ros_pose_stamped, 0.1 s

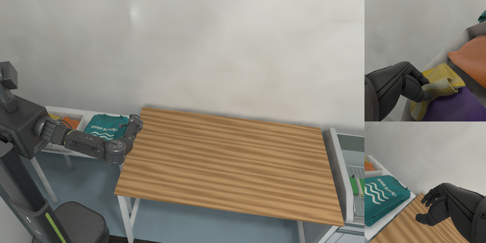R 473 -323 329, 10 24 -97, 85 48 21, 27, tips 13 19 105, 18 59 106, 3 59 105, -10 59 102, -23 61 92. L 332 379 82, 40 14 -91, -86 -29 -42, 8, tips 10 -22 106, 18 -42 106, 3 -42 106, -10 -39 102, -23 -40 92. Base. Camera -519 -1106 1651, 63 29 -72, 44 -90 3
right_pose: {position: {x: 0.4732, y: -0.3229, z: 0.3288}, orientation: {x: -0.490, y: -0.861, z: -0.131, w: 0.019}}
right_gripper: {position: 0.0268}
right_thumb: {thumb_x: 0.0130, thumb_y: 0.0193, thumb_z: 0.1049}
right_index: {index_x: 0.0179, index_y: 0.0588, index_z: 0.1057}
right_middle: {middle_x: 0.0032, middle_y: 0.0588, middle_z: 0.1055}
right_ring: {ring_x: -0.0103, ring_y: 0.0590, ring_z: 0.1017}
right_little: {little_x: -0.0229, little_y: 0.0609, little_z: 0.0915}
left_pose: {position: {x: 0.3323, y: 0.3793, z: 0.0818}, orientation: {x: -0.794, y: 0.568, z: -0.125, w: 0.177}}
left_gripper: {position: 0.0075}
left_thumb: {thumb_x: 0.0104, thumb_y: -0.0221, thumb_z: 0.1056}
left_index: {index_x: 0.0178, index_y: -0.0422, index_z: 0.1055}
left_middle: {middle_x: 0.0034, middle_y: -0.0423, middle_z: 0.1057}
left_ring: {ring_x: -0.0104, ring_y: -0.0388, ring_z: 0.1022}
left_little: {little_x: -0.0232, little_y: -0.0397, little_z: 0.0919}
base: {forward: 0.0000, left: 0.0000, turn_left: 0.000}

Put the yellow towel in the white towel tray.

right_pose: {position: {x: 0.4730, y: -0.3226, z: 0.3290}, orientation: {x: -0.490, y: -0.862, z: -0.131, w: 0.019}}
right_middle: {middle_x: 0.0033, middle_y: 0.0580, middle_z: 0.1055}
right_ring: {ring_x: -0.0103, ring_y: 0.0589, ring_z: 0.1017}
left_pose: {position: {x: 0.3257, y: 0.3768, z: 0.0829}, orientation: {x: -0.793, y: 0.567, z: -0.130, w: 0.180}}
left_gripper: {position: 0.0000}
left_thumb: {thumb_x: 0.0125, thumb_y: -0.0297, thumb_z: 0.1044}
left_index: {index_x: 0.0174, index_y: -0.0393, index_z: 0.1045}
left_middle: {middle_x: 0.0036, middle_y: -0.0414, middle_z: 0.1055}
left_ring: {ring_x: -0.0107, ring_y: -0.0391, ring_z: 0.1026}
left_little: {little_x: -0.0229, little_y: -0.0402, little_z: 0.0918}
base: {forward: 0.0000, left: -0.0001, turn_left: 0.000}
